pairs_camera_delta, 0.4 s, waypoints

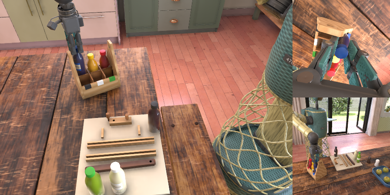R -297 -209 950, -2 70 71, -46 -64 62, 24. Camera 741, 0 -70 -71

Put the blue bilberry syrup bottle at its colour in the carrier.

position x=+0 y=+33 z=+34 rotation rx=-0.1 ry=+0.0 rz=+0.0 grip=-4
